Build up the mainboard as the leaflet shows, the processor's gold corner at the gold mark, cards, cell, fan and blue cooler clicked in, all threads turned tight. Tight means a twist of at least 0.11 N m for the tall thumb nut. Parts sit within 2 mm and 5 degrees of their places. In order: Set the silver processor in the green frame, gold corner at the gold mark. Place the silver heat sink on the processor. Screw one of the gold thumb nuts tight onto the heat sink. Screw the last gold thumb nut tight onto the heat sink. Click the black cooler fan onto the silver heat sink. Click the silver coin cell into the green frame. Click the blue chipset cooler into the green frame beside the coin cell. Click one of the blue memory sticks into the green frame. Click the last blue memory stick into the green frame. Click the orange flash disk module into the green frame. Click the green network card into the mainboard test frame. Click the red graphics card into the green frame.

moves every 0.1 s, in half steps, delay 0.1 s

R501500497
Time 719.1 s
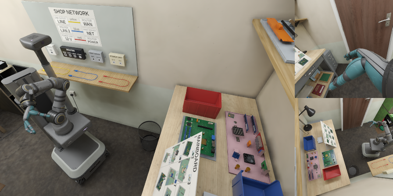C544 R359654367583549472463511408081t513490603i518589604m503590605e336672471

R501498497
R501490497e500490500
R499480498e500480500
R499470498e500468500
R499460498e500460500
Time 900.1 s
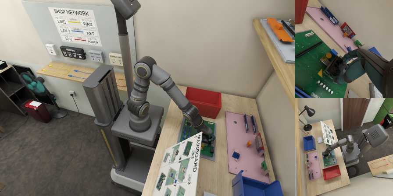C544 R576691366500600500593500464055t512505605i520573605m506573605e496596401

Rt500504500i500494500m500495500
R500500498t500504500i500500501m499500500
Rt500504500m500501500
Rt500501500i500498500m500498500
Rt501511499i499491499m500492499
Rt501521496i499486498m500487498
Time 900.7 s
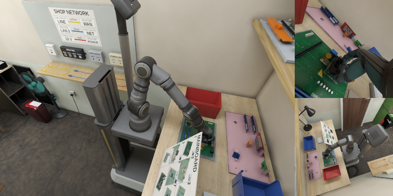C544 R576691366500600500593500464048t513510605i520570606m505571605e496596401

Rt502526494i499485498m499486497
hold
Rt502527493i498484497m499484496
R500496498t502527494
hold
R500496498
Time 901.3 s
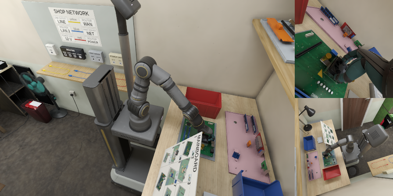C544 R576691366500600500593500464045t513511605i520568605m505569605e496596401

R500496498
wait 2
Rt501524495i499485498m500486497
Rt500511499i500493500m500494499
Rt500499500i500501500m500501500
hold
Rt500499500i500501500m500501500
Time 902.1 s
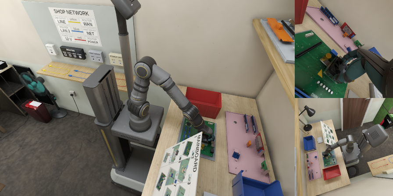C544 R576691366499600500593500464047t512510605i520569606m505570605e496596401

Rt500498500i500502500m500502500
Rt500496500i500503500m500503500
Rt500494500i500505500m500505500
Rt500496500i500503500m500502500
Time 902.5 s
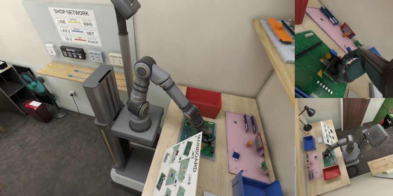C544 R576691366500600500593500464053t512507605i520573606m505573605e496596401

R500490500i500500499
R500476498t500500499i500499500m500499500
R500476498t500501500
R501486498
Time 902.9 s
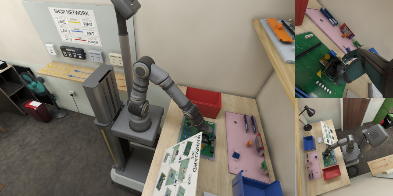C544 R576689366499600500593500464057t512504605i520574605m505574605e495595401

hold
hold
R500500500
hold
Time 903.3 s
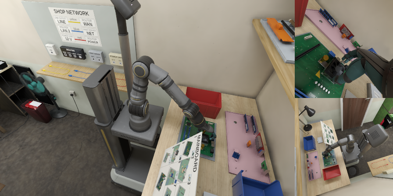C544 R576687366500600500593500464056t512505605i520574606m505574606e494595401

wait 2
Rt500499500i499501500m500498499
Rt500495500i498505500m499486494
Rt500490500i495511500m499471482
Rt500487499i494513499m500469467
